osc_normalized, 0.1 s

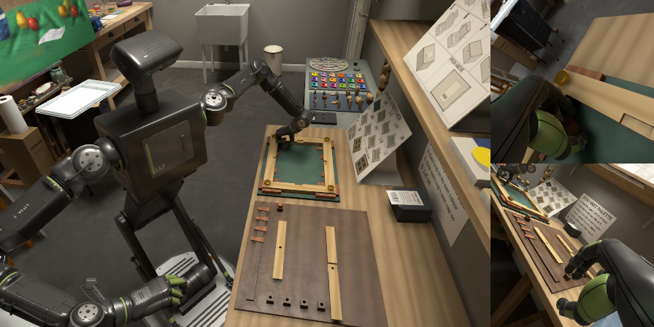R 382 -221 152, 8 50 -86, 14 85 51, 36, tips 15 22 124, 24 72 125, 6 72 125, -10 40 66, -22 39 59. L 35 652 27, 0 0 -100, 100 6 0, 18, tips 15 -24 124, 15 -69 125, 6 -44 74, -10 -40 66, -22 -39 60. Base. Camera 840 -385 926, -57 54 -61, 70 71 -3

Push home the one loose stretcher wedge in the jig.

[0.000, 0.000, 0.000, 0.000, 0.000, 0.000, 0.26, 0.000, 0.000, 0.000, 0.000, 0.000, 0.000, 0.000, 0.000, 0.000, 0.000, 0.000, 0.000, 0.000, 0.000, 0.000, 0.000, 0.000, 0.000, 0.000, 0.000, 0.000, 0.63, 0.000, 0.000, 0.000, 0.004, -0.006, 0.002, 0.000, 0.000, 0.000, 0.000, 0.000, 0.000, 0.000, 0.000, 0.000, 0.000, 0.000, 0.000]
